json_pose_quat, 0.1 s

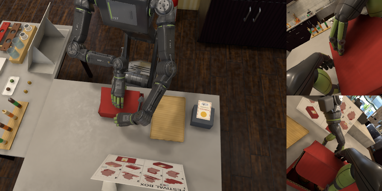R 461 95 893, 5 2 -100, 99 14 5, 96, tips 15 -11 123, 20 105 124, 4 106 125, -13 105 122, -28 100 104. L 562 135 838, -18 -12 -98, -22 97 -7, 53, tips 14 -14 124, 20 -81 125, 4 -83 125, -12 -85 122, -28 -87 109. Base. Camera 917 401 2011, -41 -16 -90, -29 96 -4
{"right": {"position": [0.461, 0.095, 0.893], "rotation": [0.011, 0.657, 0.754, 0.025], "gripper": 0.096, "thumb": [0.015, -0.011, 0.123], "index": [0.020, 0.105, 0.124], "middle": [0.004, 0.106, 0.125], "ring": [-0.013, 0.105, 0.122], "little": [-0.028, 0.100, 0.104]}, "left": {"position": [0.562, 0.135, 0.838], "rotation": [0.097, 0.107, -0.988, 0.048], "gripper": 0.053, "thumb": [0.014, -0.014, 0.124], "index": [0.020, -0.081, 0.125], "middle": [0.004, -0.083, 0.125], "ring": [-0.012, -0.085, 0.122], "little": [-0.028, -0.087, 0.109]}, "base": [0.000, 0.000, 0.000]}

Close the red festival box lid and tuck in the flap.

{"right": {"position": [0.459, 0.095, 0.890], "rotation": [0.016, 0.656, 0.754, 0.032], "gripper": 0.086, "thumb": [0.015, -0.005, 0.125], "index": [0.020, 0.101, 0.125], "middle": [0.004, 0.102, 0.126], "ring": [-0.012, 0.105, 0.122]}, "left": {"position": [0.561, 0.135, 0.838], "rotation": [0.099, 0.105, -0.988, 0.048], "gripper": 0.058, "thumb": [0.015, -0.011, 0.124], "index": [0.021, -0.084, 0.125], "middle": [0.004, -0.084, 0.125], "ring": [-0.012, -0.086, 0.122]}}
